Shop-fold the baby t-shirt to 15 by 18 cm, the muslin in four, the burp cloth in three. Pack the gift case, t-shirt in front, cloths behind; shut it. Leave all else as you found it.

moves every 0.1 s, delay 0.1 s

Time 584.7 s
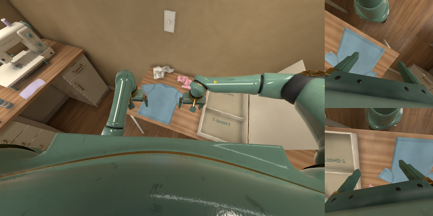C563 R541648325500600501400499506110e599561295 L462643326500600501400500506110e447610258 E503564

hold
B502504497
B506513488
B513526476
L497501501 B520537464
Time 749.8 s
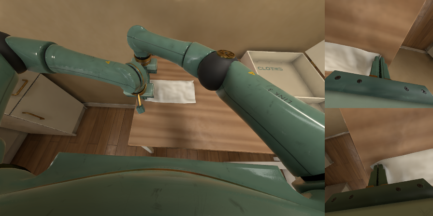C563 R480613345501600499600499494002e535550300 L478613321503595532400500507003e407542306 E503564

R497498500506500497500 L500501499506500500500
R497499500502500497509
R496499500
R496499499500500498509
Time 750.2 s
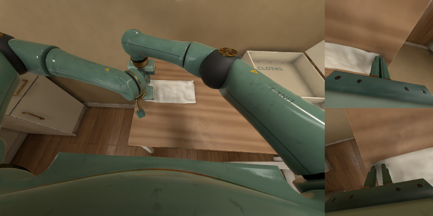C563 R478613345505600506600495493017e534549300 L478613321503592538400500507003e408542306 E503564

R497500500
R496500500500500498508
R496500500
R496500499500500498500
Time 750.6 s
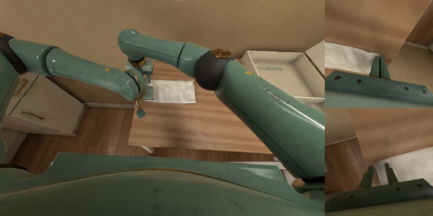C563 R477613345508599506599492493034e529549298 L478613321503592538400500507003e408542306 E503564

R498501500
R499502500
R500503500
R500503500
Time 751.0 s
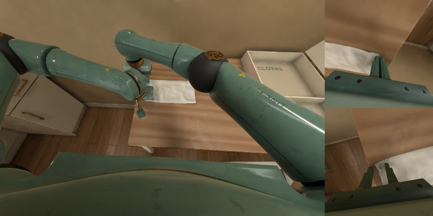C563 R476613345509599506599491493034e527549297 L478613321503592538400500507003e408543306 E503564

R500503500
hold
hold
R501503499500500500497
R502503499500500499493
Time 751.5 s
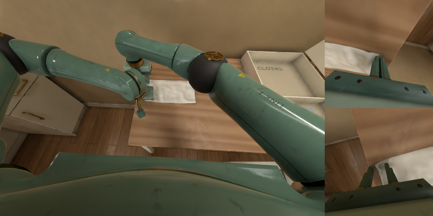C563 R476613345509599506599492493033e527549297 L478613321503592538400500507003e408543306 E503564

R503502500
R504502500500500498496 L500502500
R505503500
R505503500500500498496
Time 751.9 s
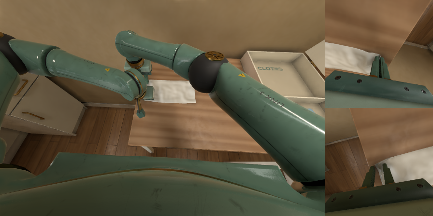C563 R476613345510599506599491493023e528549297 L478613321503592538400500507003e408543306 E503564

R505503500
R505503500500500498492 L500502500500500500500
R506503500
R506502500500500498497
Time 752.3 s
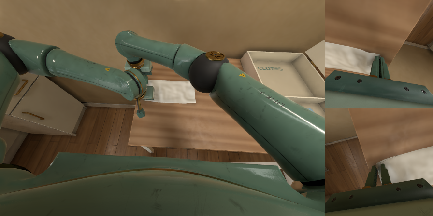C563 R477614345510599506599490493013e528549298 L478613321503592538400500507003e408543306 E503564

R506503500
R505503500500500498497
R505503500
R504503500500500498497
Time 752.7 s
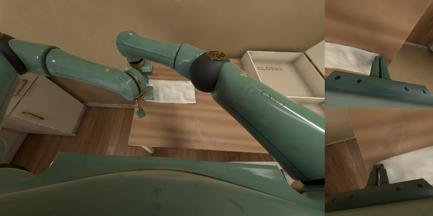C563 R478614345512599506599489493006e529549298 L478613321503592538400500507003e408543306 E503564

R504503500
R504504500
R504505500499500499500
hold
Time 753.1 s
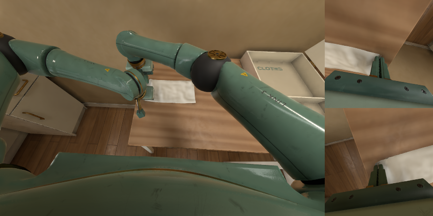C563 R480613345513599507599487493002e529549298 L478613321503592538400500507003e408543306 E503564

R502504500500500499500
hold
hold
hold
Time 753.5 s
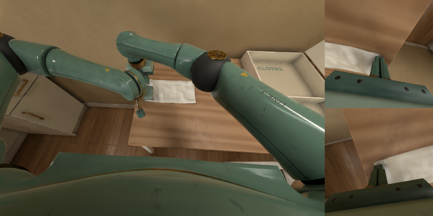C563 R480613345514599506599486493002e529549298 L478613321503592538400500507003e408543306 E503564

R501499500499500504500
R500496500498500508508
R500495501498500507500
R498496500499500504513
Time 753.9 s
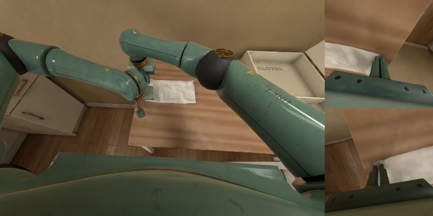C563 R480612345507600505600493493010e534549300 L478613321503592538400500507003e408543306 E503564

R497498499499500502500
R498499500499500502510
R499499500
R500498500499500502500
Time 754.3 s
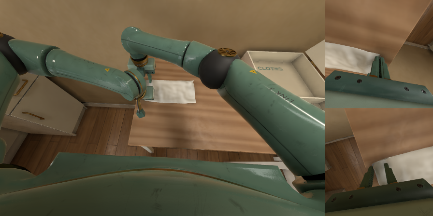C563 R479612345505600504600496493030e535549300 L478613321503592538400500507003e408543306 E503564

R502493499499500503500
R506489500499500504500
R505491500499500503500
hold
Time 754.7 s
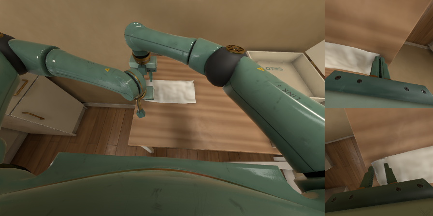C563 R481608345500600502600500493030e539548302 L478613321503592538400500507003e408543306 E503564

hold
hold
hold
R505506499499500500500
R509511499498500500500
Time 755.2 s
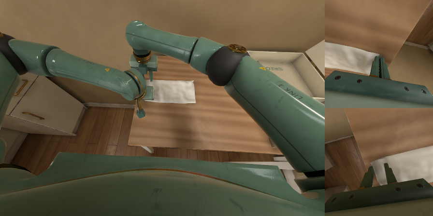C563 R481608345500600502600500494030e540549302 L478613321503592538400500507003e408543306 E503564

R507511499
R502507500
R499505500
R499505500
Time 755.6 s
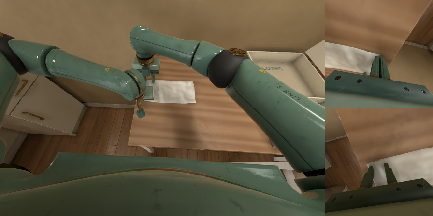C563 R483612345500600500600500493030e541551302 L478613321503592538400500507003e408543306 E503564

R499505500
R499505500
hold
hold
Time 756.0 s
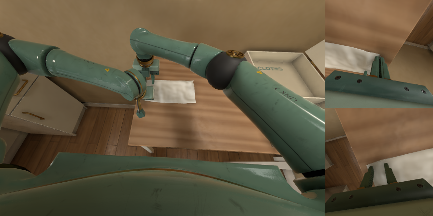C563 R483614345500600500600500494030e540552302 L478613321503592538400500507003e408543306 E503564

R500504500500500500494
R501504500500500500490e500498500
R502504500e500498501
R503504500500500499497
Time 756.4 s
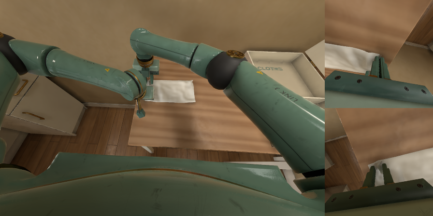C563 R483614345499600500600501494021e541551302 L478614321503592538400500507003e408543306 E503564

R503504499
R504504500499500499496
R504504500
R504504500500500499496
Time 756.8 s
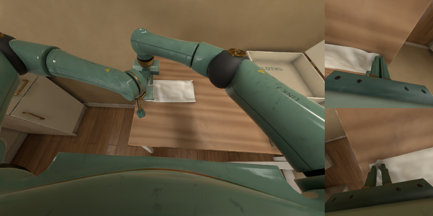C563 R483614345499600500600501494014e541551302 L478613321503592538400501507003e408543306 E503564

R504504500
R504504500500500499497
R504504500
R504504500499500499497
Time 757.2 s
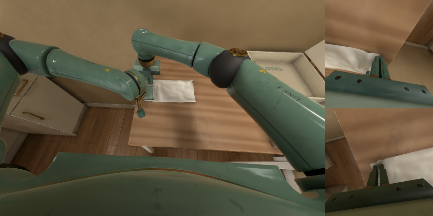C563 R484614345499600501600501494006e542551302 L478613321503592538400500507003e408543306 E503564

R504504500
R503504499
R504504499
hold
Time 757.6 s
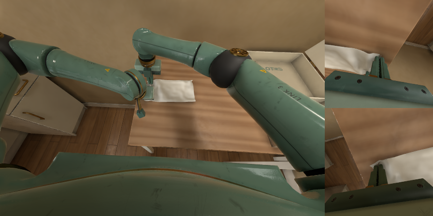C563 R485614345500600500600500494002e543551302 L478613321503592538400501507003e408543306 E503564

R503504500
hold
hold
R502501500 L501498500498500500500
R502497500498501500500 L501495499497500500500
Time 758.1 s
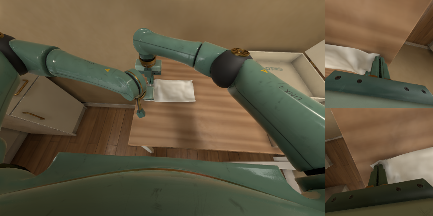C563 R485614345500600500600500494002e543551302 L478613321503592538400500507003e408543306 E503564

R502494500497500500500 L501492500496500500500
R501491500498500500500 L501491499497500500500
R501490499498500500500 L502490499497500500500
R502491499 L504489499497500501500
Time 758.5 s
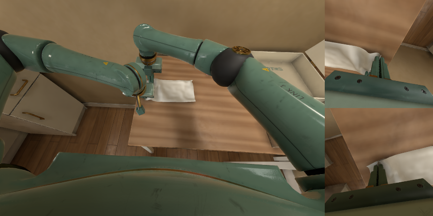C563 R485611345499600497600500494002e543550302 L479610321503594534400501507003e408540306 E503564

R503491500499500500500 L504489499497500501500
R504491500499500500500 L504490499
L502493500499500500500
R501498499
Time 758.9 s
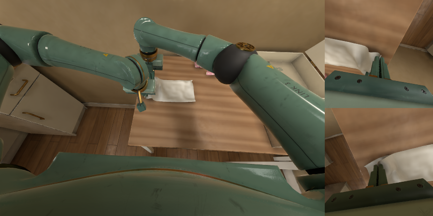C563 R487608345499600495600500494002e544548303 L480606321502595531400500507003e409536307 E503564

hold
L500500499
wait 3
R497503499501500500500 L499500499501500500500
R495506499502500500500 L498501500503500500500
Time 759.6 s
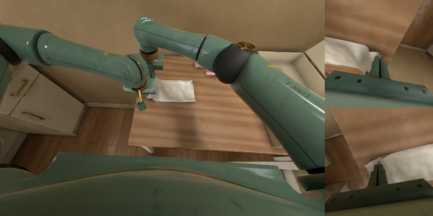C563 R487608345499600495600500494002e544548303 L480606321502595530400500507003e409536307 E503564

R494508499502500500500 L498501500504500500500
R495507500502500499508 L498501500503500500500
R496504499502500499500 L499500499502500500500
R496501499502500499515
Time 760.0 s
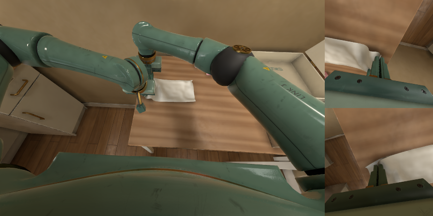C563 R484611344500600498600500494010e542549302 L480606321503594534400500507003e408537307 E503564

R496499500
R496498500501500500510
R496497500
R496497500501500499500
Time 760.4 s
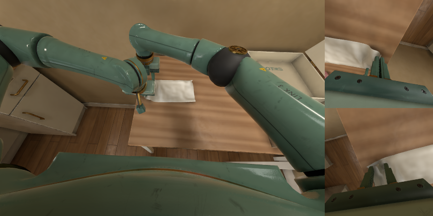C563 R483610345501600499600499494030e540549302 L480606321503594535400500507003e409537307 E503564

hold
hold
hold
R500500499
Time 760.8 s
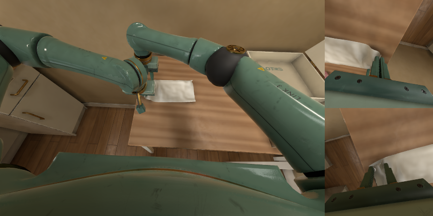C563 R482610345502600500600498494030e539549302 L480606321503594535400500507003e409537307 E503564

hold
R496498498500500500506
R490495497501500499500
R488494497502500498500
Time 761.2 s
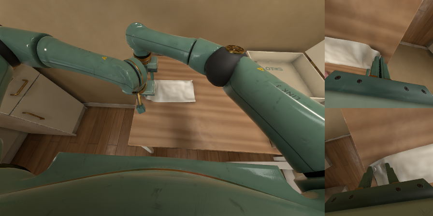C563 R480609344502600500600498494036e537548301 L480606321503594535400500507003e408537307 E503564

hold
hold
hold
hold
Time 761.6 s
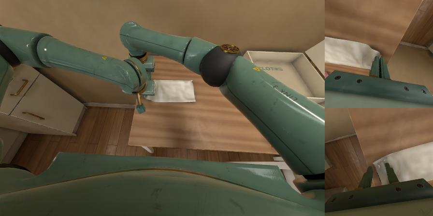C563 R478608344504600502600497493036e535547300 L480606321503594535400500507003e408537307 E503564

hold
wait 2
R500507498 L500500499
R499513496500500499500 L500500498
R499513496
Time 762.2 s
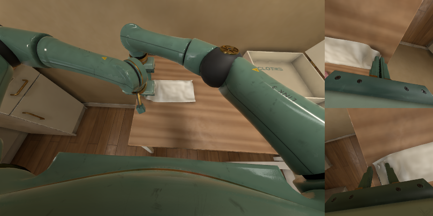C563 R478610343504600502600496494036e535548300 L480606321503594535400500507003e409537307 E503564

R499508498
R500506500 L500499499
R501505500
R501503499
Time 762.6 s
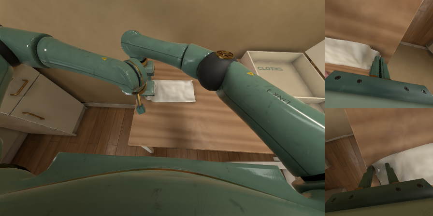C563 R478614343504600502600496493036e534550300 L480606320503594535400500507003e409537307 E503564

hold
hold
R500504499
hold
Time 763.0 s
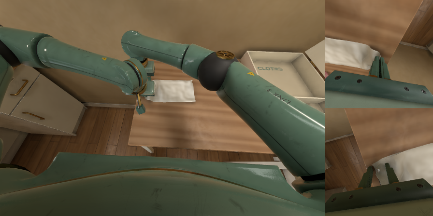C563 R478614343504600502600496493036e534551300 L480606320503594535400500507003e409537307 E503564

hold
hold
R501504499500500499497
R502504499500500499493
R503504499
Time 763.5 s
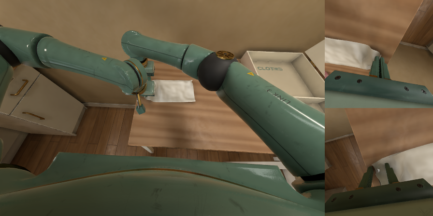C563 R478614343504600502600496493029e534551300 L480606320503594535400500507003e409537307 E503564

R504504499500500499495
R504504499
R505504499499500499496
hold
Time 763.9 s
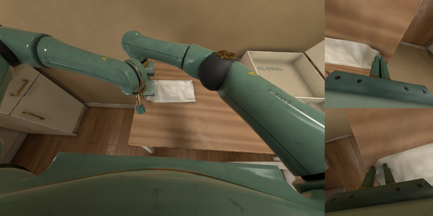C563 R479614343504600502600496493021e535551300 L480606320503594535400500507003e409537307 E503564

R504504500
hold
R503504500
hold
R503504500500500500504
hold
